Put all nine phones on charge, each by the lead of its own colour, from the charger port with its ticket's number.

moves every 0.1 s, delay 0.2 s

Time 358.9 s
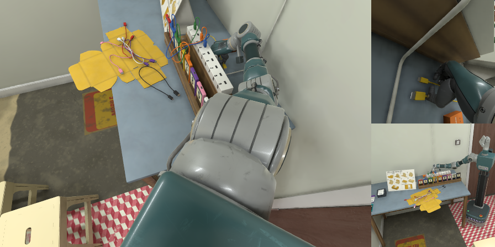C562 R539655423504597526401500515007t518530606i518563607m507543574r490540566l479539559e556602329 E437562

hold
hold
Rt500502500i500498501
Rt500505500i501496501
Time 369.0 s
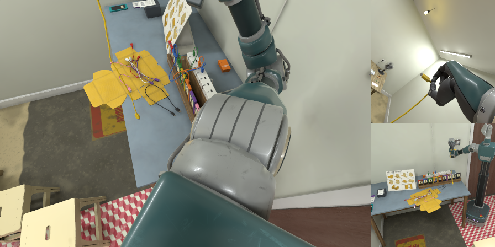C562 R457532341416552515446420474000t518540607i519551608m507545562r490543556l478542551e558590337 E437562

R485541496491498500500t502513492i503488492
R488533497493499500500
R491526498494499499500e503510488
R496514498t501512493i502490493
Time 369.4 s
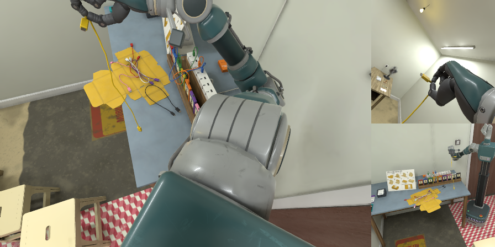C562 R449553340416554504446417485000t518539607i519551608m507545562r490543556l478542551e559603326 E437562

R499505498t501509495i502492495
hold
R500499498
Rt501509494
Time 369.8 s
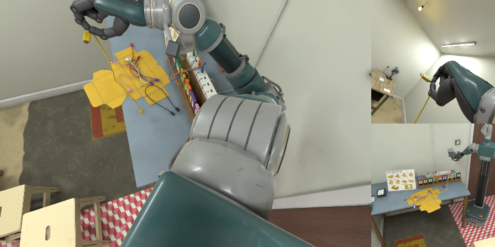C562 R448557339416554501446417487000t518539607i519552608m507545562r490543556l478542551e559604324 E437562

hold
hold
hold
hold
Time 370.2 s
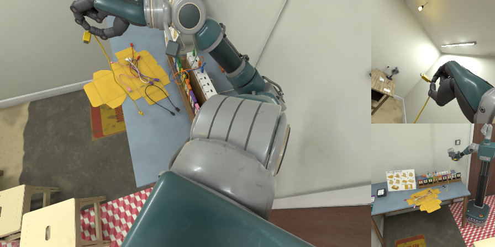C562 R448557339416554502446417487000t518539607i519551608m507545562r490543556l478542551e560604324 E437562

hold
hold
hold
hold
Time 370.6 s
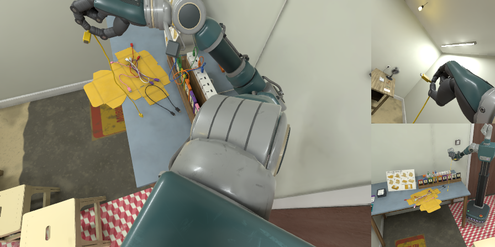C562 R448557339416554502446417487000t518539607i519551608m507545562r490543556l478542551e560604324 E437562

R500509498510493499500
R499519498516489498500
R500531499506494498500
R503539500491503498500
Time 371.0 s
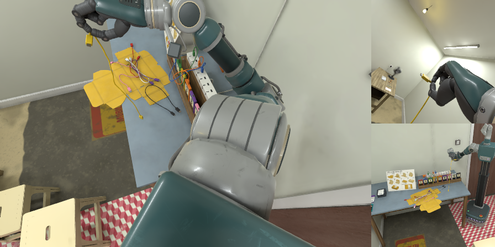C562 R448560340417555501447420474000t518539607i519551608m507545562r490543556l478542551e558606324 E437562

R514547501484508497500
R525549503484508495500
R537547507489505493500
R545543510494502492500t501511493i502490493e522501462
